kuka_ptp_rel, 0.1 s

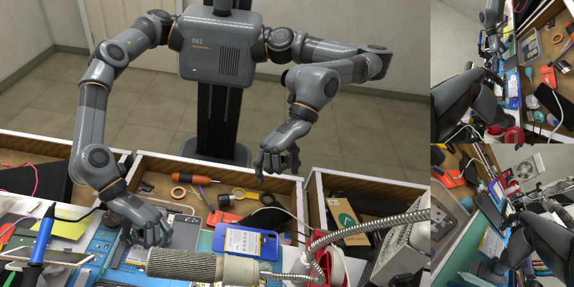R joints 90 33 -114 40 4 40 68, 783 -38 136, 45 12 -88, 8 98 17, 42, tips 17 6 118, 27 86 120, 6 44 75, -13 41 66. L joints 60 86 -46 120 81 -56 -10, 607 236 256, 35 24 -90, -57 82 0, 47, tips 17 -3 123, 27 -90 124, 6 -44 75, -13 -40 67. Torso joints 438. Camera 1085 138 767, -73 -9 -68, -17 98 6

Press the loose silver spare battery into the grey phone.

R: PTP_REL {A1 0.01, A2 0.03, A3 0.01, A4 0.05, A5 -0.01, A6 -0.02, A7 0.00}
R: GRIP(42.5)
L: GRIP(47.6)
